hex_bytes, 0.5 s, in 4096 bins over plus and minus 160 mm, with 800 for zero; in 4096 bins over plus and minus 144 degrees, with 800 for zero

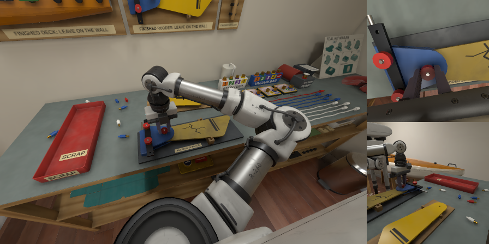R -81 398 352, 0 100 0, 95 0 33, 27. Base. Camera 474, 0 71 71, 100 0 0

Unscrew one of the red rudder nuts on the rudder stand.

80080180A8008005EBA82800800800
